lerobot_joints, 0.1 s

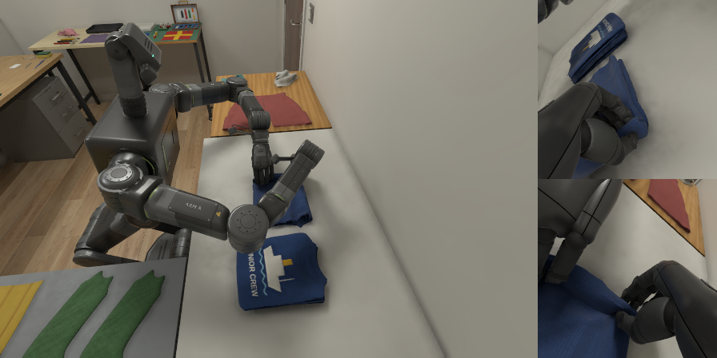R joints 89 23 -79 79 101 -66 -39, 538 3 21, 0 -2 -100, -1 100 -2, 4, tips 17 40 123, 21 59 125, 4 59 125, -13 54 122, -28 55 109. L joints 85 39 -82 116 91 -52 -18, 396 0 21, 0 -12 -99, 0 99 -12, 5, tips 16 -41 122, 21 -61 125, 4 -61 125, -13 -59 122, -28 -59 109. Torso joints 180. Base. Camera 403 -666 709, 3 70 -72, 100 -7 -2
{"right_j1.pos": 88.8, "right_j2.pos": 23.0, "right_j3.pos": -78.7, "right_j4.pos": 79.3, "right_j5.pos": 100.9, "right_j6.pos": -66.2, "right_j7.pos": -39.3, "right_grip.pos": 4, "right_thumb_x.pos": 16.7, "right_thumb_y.pos": 39.9, "right_thumb_z.pos": 122.6, "right_index_x.pos": 21.1, "right_index_y.pos": 58.9, "right_index_z.pos": 125.5, "right_middle_x.pos": 3.9, "right_middle_y.pos": 58.5, "right_middle_z.pos": 125.0, "right_ring_x.pos": -12.5, "right_ring_y.pos": 54.4, "right_ring_z.pos": 121.6, "right_little_x.pos": -27.9, "right_little_y.pos": 55.0, "right_little_z.pos": 109.0, "left_j1.pos": 84.9, "left_j2.pos": 39.1, "left_j3.pos": -81.7, "left_j4.pos": 116.3, "left_j5.pos": 91.3, "left_j6.pos": -51.7, "left_j7.pos": -17.6, "left_grip.pos": 6, "left_thumb_x.pos": 16.2, "left_thumb_y.pos": -40.9, "left_thumb_z.pos": 121.8, "left_index_x.pos": 20.5, "left_index_y.pos": -61.3, "left_index_z.pos": 124.6, "left_middle_x.pos": 3.8, "left_middle_y.pos": -61.1, "left_middle_z.pos": 124.6, "left_ring_x.pos": -12.6, "left_ring_y.pos": -58.5, "left_ring_z.pos": 121.6, "left_little_x.pos": -27.6, "left_little_y.pos": -59.4, "left_little_z.pos": 109.2, "t1.pos": 180.0, "forward.pos": 0.0, "left.pos": 0.0, "turn_left.pos": 0.0}

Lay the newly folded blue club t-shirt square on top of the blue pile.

{"right_j1.pos": 88.8, "right_j2.pos": 23.0, "right_j3.pos": -78.8, "right_j4.pos": 79.2, "right_j5.pos": 100.9, "right_j6.pos": -66.2, "right_j7.pos": -39.4, "right_grip.pos": 0, "right_thumb_x.pos": 16.9, "right_thumb_y.pos": 55.0, "right_thumb_z.pos": 116.8, "right_index_x.pos": 20.0, "right_index_y.pos": 46.1, "right_index_z.pos": 121.7, "right_middle_x.pos": 3.8, "right_middle_y.pos": 52.5, "right_middle_z.pos": 123.0, "right_ring_x.pos": -12.5, "right_ring_y.pos": 52.4, "right_ring_z.pos": 121.6, "right_little_x.pos": -27.9, "right_little_y.pos": 53.6, "right_little_z.pos": 109.0, "left_j1.pos": 84.9, "left_j2.pos": 39.1, "left_j3.pos": -81.8, "left_j4.pos": 116.3, "left_j5.pos": 91.2, "left_j6.pos": -51.6, "left_j7.pos": -17.6, "left_grip.pos": 0, "left_thumb_x.pos": 17.3, "left_thumb_y.pos": -51.9, "left_thumb_z.pos": 117.7, "left_index_x.pos": 20.3, "left_index_y.pos": -52.3, "left_index_z.pos": 121.6, "left_middle_x.pos": 4.0, "left_middle_y.pos": -57.6, "left_middle_z.pos": 123.3, "left_ring_x.pos": -12.5, "left_ring_y.pos": -57.3, "left_ring_z.pos": 121.1, "left_little_x.pos": -27.6, "left_little_y.pos": -59.3, "left_little_z.pos": 109.2, "t1.pos": 179.9, "forward.pos": -0.1, "left.pos": 0.0, "turn_left.pos": 0.0}
